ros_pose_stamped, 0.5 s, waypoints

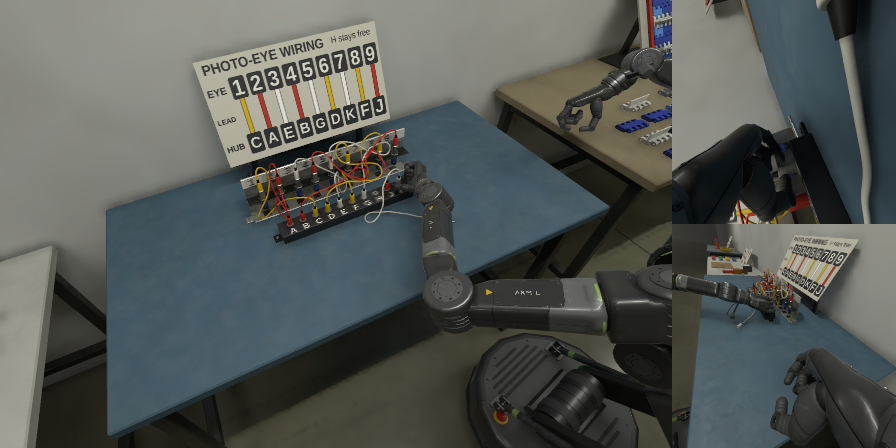R 434 -269 163, -27 38 -88, 82 58 0, 9, tips 17 30 106, 18 64 107, 6 44 74, -10 40 66, -21 39 60. L 697 159 49, 88 24 -40, -28 96 -3, 9, tips 15 -29 107, 18 -62 108, 7 -45 63, -10 -43 56, -22 -42 51. Base. Camera 100 777 785, 57 -36 -74, -58 -81 -6
right_pose: {position: {x: 0.4344, y: -0.2694, z: 0.1634}, orientation: {x: -0.447, y: -0.861, z: -0.111, w: 0.215}}
right_gripper: {position: 0.0093}
right_thumb: {thumb_x: 0.0173, thumb_y: 0.0295, thumb_z: 0.1060}
right_index: {index_x: 0.0176, index_y: 0.0640, index_z: 0.1075}
right_middle: {middle_x: 0.0063, middle_y: 0.0437, middle_z: 0.0739}
right_ring: {ring_x: -0.0097, ring_y: 0.0403, ring_z: 0.0660}
right_little: {little_x: -0.0214, little_y: 0.0389, little_z: 0.0597}
left_pose: {position: {x: 0.6966, y: 0.1595, z: 0.0491}, orientation: {x: -0.124, y: 0.827, z: 0.065, w: 0.545}}
left_gripper: {position: 0.0095}
left_thumb: {thumb_x: 0.0151, thumb_y: -0.0288, thumb_z: 0.1070}
left_index: {index_x: 0.0182, index_y: -0.0617, index_z: 0.1077}
left_middle: {middle_x: 0.0066, middle_y: -0.0449, middle_z: 0.0627}
left_ring: {ring_x: -0.0098, ring_y: -0.0434, ring_z: 0.0561}
left_little: {little_x: -0.0219, little_y: -0.0419, little_z: 0.0506}
base: {forward: 0.0000, left: 0.0000, turn_left: 0.000}

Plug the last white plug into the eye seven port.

right_pose: {position: {x: 0.4339, y: -0.2695, z: 0.1632}, orientation: {x: -0.448, y: -0.861, z: -0.110, w: 0.215}}
right_gripper: {position: 0.0102}
right_thumb: {thumb_x: 0.0169, thumb_y: 0.0297, thumb_z: 0.1058}
right_index: {index_x: 0.0173, index_y: 0.0630, index_z: 0.1073}
right_middle: {middle_x: 0.0062, middle_y: 0.0440, middle_z: 0.0736}
right_ring: {ring_x: -0.0098, ring_y: 0.0405, ring_z: 0.0660}
right_little: {little_x: -0.0212, little_y: 0.0388, little_z: 0.0597}
left_pose: {position: {x: 0.5949, y: 0.1476, z: 0.1018}, orientation: {x: -0.188, y: 0.884, z: 0.071, w: 0.421}}
left_gripper: {position: 0.0097}
left_thumb: {thumb_x: 0.0169, thumb_y: -0.0300, thumb_z: 0.1065}
left_index: {index_x: 0.0177, index_y: -0.0636, index_z: 0.1077}
left_middle: {middle_x: 0.0066, middle_y: -0.0439, middle_z: 0.0733}
left_ring: {ring_x: -0.0098, ring_y: -0.0408, ring_z: 0.0631}
left_little: {little_x: -0.0220, little_y: -0.0401, little_z: 0.0558}
